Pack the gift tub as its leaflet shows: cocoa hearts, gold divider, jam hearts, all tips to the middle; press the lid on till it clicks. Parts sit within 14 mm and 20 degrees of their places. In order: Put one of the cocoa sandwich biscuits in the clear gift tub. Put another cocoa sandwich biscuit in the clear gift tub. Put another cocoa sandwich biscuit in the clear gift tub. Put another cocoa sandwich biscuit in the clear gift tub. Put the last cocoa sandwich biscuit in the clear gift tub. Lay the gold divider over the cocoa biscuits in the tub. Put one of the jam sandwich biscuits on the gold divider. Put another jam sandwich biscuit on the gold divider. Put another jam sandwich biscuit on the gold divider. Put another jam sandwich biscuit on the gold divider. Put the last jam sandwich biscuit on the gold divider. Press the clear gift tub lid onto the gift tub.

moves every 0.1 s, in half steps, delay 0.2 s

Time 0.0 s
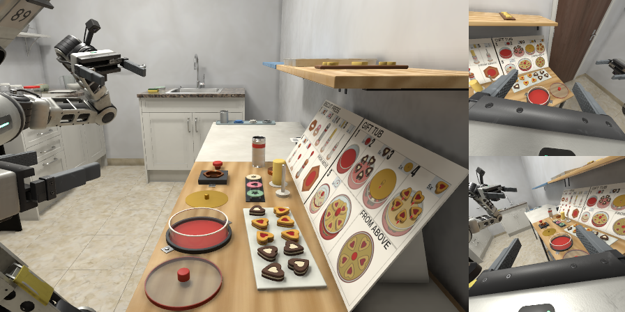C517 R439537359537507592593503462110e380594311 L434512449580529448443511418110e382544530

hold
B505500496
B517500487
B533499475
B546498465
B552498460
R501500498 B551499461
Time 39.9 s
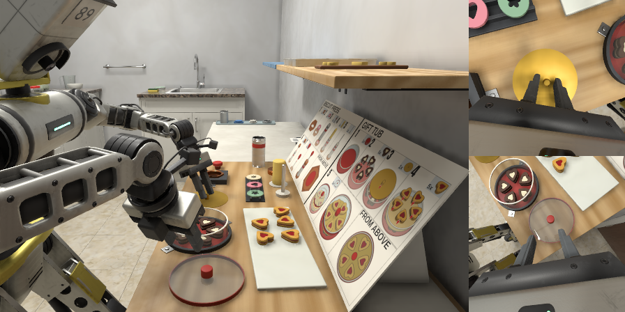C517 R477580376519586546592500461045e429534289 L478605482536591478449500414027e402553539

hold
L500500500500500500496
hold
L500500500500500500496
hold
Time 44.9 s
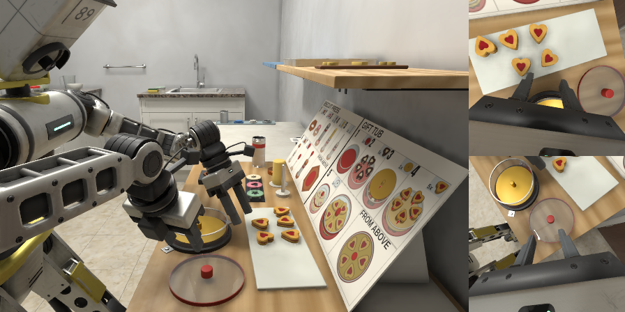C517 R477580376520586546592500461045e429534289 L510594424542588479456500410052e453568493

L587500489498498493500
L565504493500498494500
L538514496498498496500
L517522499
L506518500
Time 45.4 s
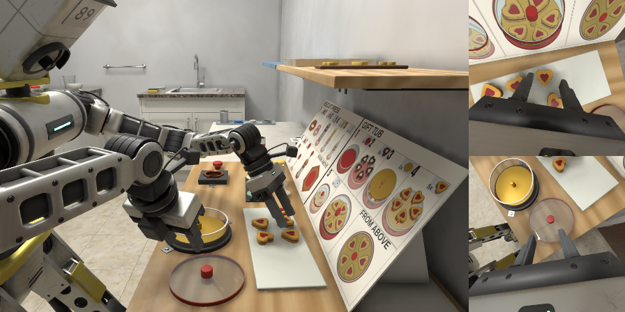C517 R477580376520586546592500461045e429534289 L533594421547585478458500409052e458564483

L503510500
hold
hold
hold
L498508499
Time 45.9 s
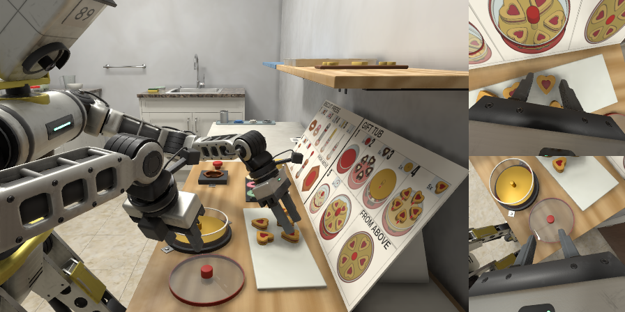C517 R477580376519586546592500461045e429534289 L535598421548585478458500409052e457565483

L498516499
L500526500
L500528500500500500497
L500520500
L500510500
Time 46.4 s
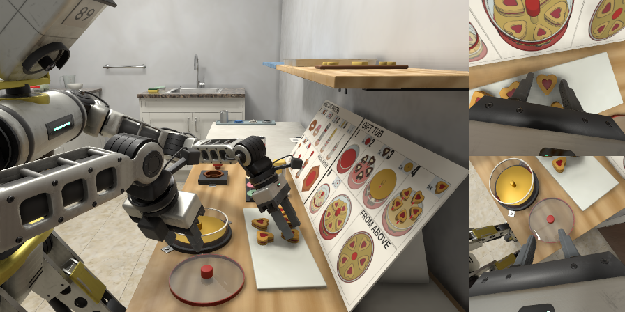C517 R477580376519586546592500461045e429534289 L534603421548585478458500409051e456567483

L500504500500500500497
hold
L500500500500500500497
hold
L500500500500500500497
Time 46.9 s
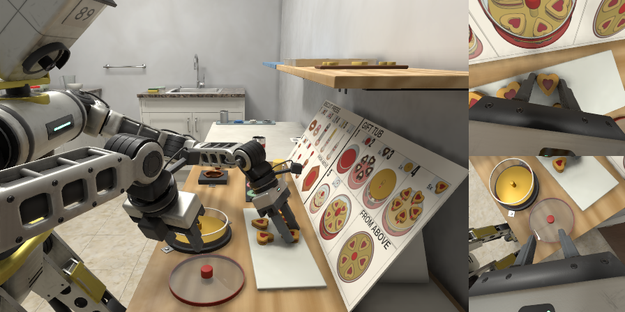C517 R477580376520586546592500461045e429534289 L534604421548585478458500409043e456568483

hold
L500500500500500500497
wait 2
L500490500
L497480500500498500500
L486460504500490500500
L471446509500476500500
L443454519500452500500
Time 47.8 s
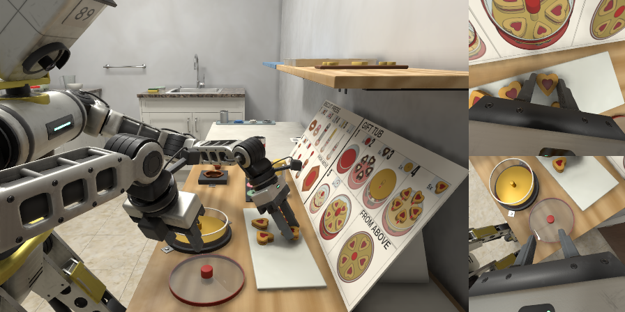C517 R478580376519586546592500461045e429534289 L533600421548585479461500408041e457566483

L417472528500432500500e494508513
L400490532502420501500e499494513
L396498534502416501500e512470508
L396502534500414500500e517462499
L396506534502416501500e518462489
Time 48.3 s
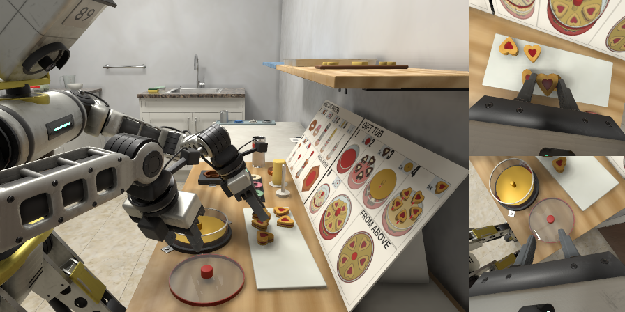C517 R477580376519586546592500461045e429534289 L511592428552585511521500402041e457564487

L401506530500422503500e523440489
L408506529500426503500e528412490
L422506528502436501500e522416490
L438504522502448501500e512444492
L458504514500466503500e507466492
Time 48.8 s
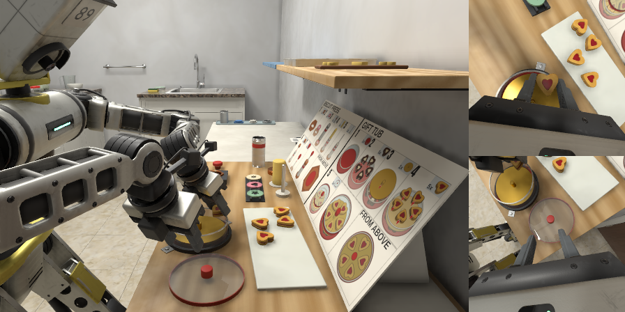C517 R477580376519586546592500461045e429534289 L486593436534585542579499438041e462547485

L481502507500484503500e504474495
L493500502500494503500
hold
hold
L502510501
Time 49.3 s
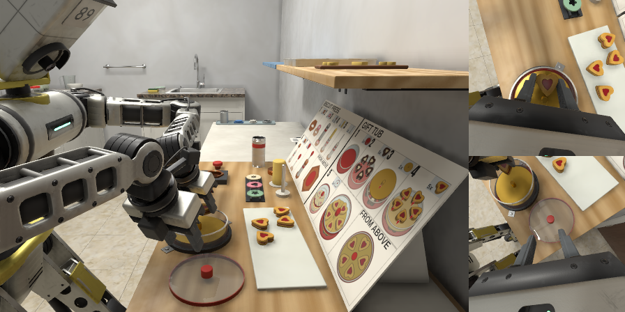C517 R477580376520586546592500461045e429534289 L480594438525585547588500452041e463541484

L500520503e500494503
L502528504e501486498
L503532503e502484494
L502524501e502488491
L500510500500500500505e501488498
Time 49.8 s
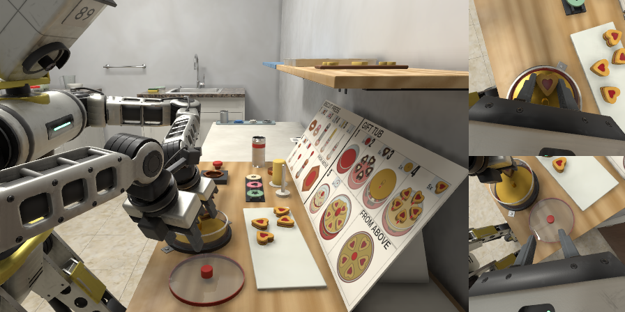C517 R477580376519586546592500461045e429534289 L481599439525585547588500452041e464540484

L500502500e501492496
hold
hold
hold
hold
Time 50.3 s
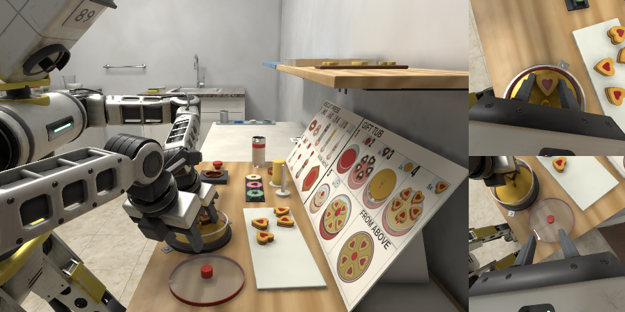C517 R478580376520586546592500461045e429534289 L481601439525585547588501452046e464538483

L500492500
L503482500e501474498
L513468498500506500500e500452500
L531462495500514500503e498444499
L568474496500528500500e496460507
L603488498497540500500e495480514
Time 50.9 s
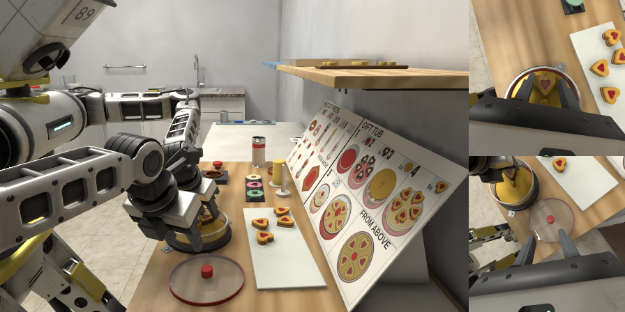C517 R477580376520586546592500461045e429534289 L483596439527585546586500449046e464530483

L621498502499548502500e495492517
L628498503500552500500
L629500502498552499500
L623502502498550499500
L604502503500542500500
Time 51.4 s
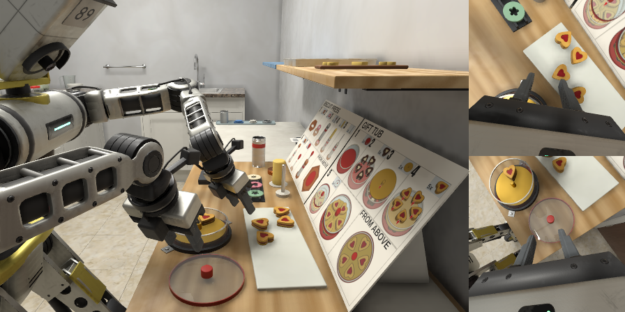C517 R477580376520586546592500461045e429534289 L512593438541586531559501419049e463527486

L579504501500532500500
L547514498498520499500
L520524499498510499500
L506522500
L501512498
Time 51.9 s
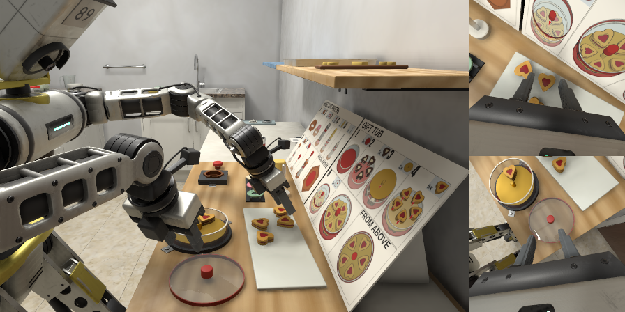C517 R477580376520586546592500461045e429534289 L533595439548586517533500406049e464532485

hold
hold
hold
L500508500
L501516498
L501526498
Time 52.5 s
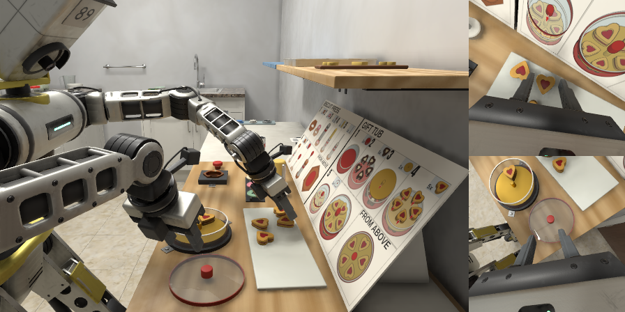C517 R477580376520586546592500461045e429534289 L534598439549586517532500405049e464533484

L500530500500502500497
L500522500
L500510500500500500500
L500504500500500500497
hold
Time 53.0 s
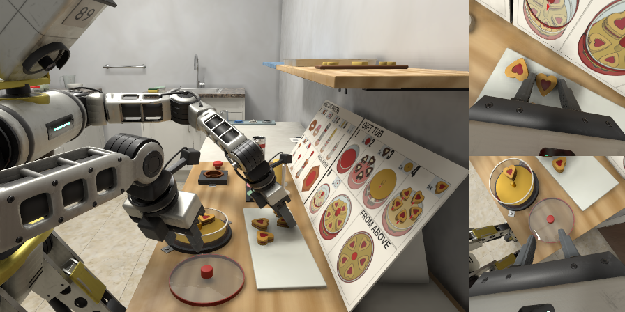C517 R477580376519586546592500461045e429534289 L534604439549586516532500405046e464536484

L500500500500500500497
hold
L500500500500500500497
hold
hold
L500490500
